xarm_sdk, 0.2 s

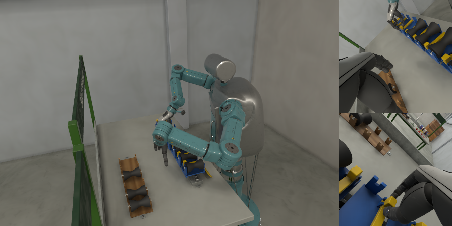R 449 -29 91, 1 1 -100, 94 33 2, 10, tips 15 28 124, 16 62 126, 7 45 62. L 437 400 191, 0 0 -100, -34 94 0, 96, tips 15 22 118, 21 -115 119, 5 -115 120. Base. Camera 345 1341 849, 4 -91 -42, -100 -2 -5
right.set_servo_cartesian([448.6, -28.9, 91.3, 179.1, -0.4, 109.4])
right.set_gripper_position(92)
right.move_thumb(15.4, 28.2, 124.2)
right.move_index(15.6, 62.2, 125.7)
right.move_middle(6.9, 45.1, 62.4)
left.set_servo_cartesian([437.4, 400.4, 191.1, 179.9, -0.2, -160.0])
left.set_gripper_position(850)
left.move_thumb(15.4, 21.5, 118.0)
left.move_index(21.1, -115.0, 118.7)
left.move_middle(4.5, -115.0, 120.0)
base.move(0.0, 0.0, 0.0)

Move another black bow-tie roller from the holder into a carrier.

right.set_servo_cartesian([448.7, -28.9, 91.4, 179.1, -0.4, 109.4])
right.set_gripper_position(142)
right.move_thumb(15.4, 25.2, 124.2)
right.move_index(14.8, 67.6, 125.6)
right.move_middle(6.9, 44.1, 66.4)
left.set_servo_cartesian([437.3, 400.5, 190.9, 179.9, -0.2, -160.0])
left.move_thumb(15.7, 21.6, 117.9)
left.move_index(21.1, -114.9, 118.8)
